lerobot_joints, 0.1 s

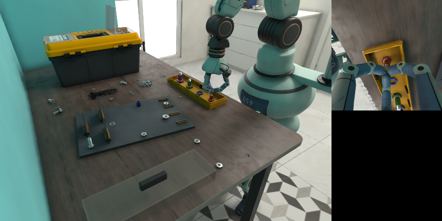R joints 10 4 144 5 21 31, 250 -50 48, 1 0 -100, 70 -72 1, 8, tips 0 -13 132, 10 5 132, -10 5 132. Torso joints 161. Base. Camera 835 505 453, -46 -71 -53, -83 55 -1
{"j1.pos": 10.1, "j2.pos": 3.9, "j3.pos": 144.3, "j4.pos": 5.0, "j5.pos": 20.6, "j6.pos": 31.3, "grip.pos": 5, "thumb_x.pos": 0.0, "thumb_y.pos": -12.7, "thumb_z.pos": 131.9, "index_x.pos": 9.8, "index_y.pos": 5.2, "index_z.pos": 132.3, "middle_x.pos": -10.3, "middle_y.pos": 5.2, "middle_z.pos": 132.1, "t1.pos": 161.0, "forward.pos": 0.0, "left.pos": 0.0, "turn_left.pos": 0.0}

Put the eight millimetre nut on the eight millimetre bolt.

{"j1.pos": 10.0, "j2.pos": 4.6, "j3.pos": 144.0, "j4.pos": 4.8, "j5.pos": 20.3, "j6.pos": 31.6, "grip.pos": 0, "thumb_x.pos": 0.0, "thumb_y.pos": -9.4, "thumb_z.pos": 129.7, "index_x.pos": 5.5, "index_y.pos": 3.0, "index_z.pos": 129.6, "middle_x.pos": -6.1, "middle_y.pos": 1.9, "middle_z.pos": 129.2, "t1.pos": 161.0, "forward.pos": -0.1, "left.pos": 0.0, "turn_left.pos": 0.0}
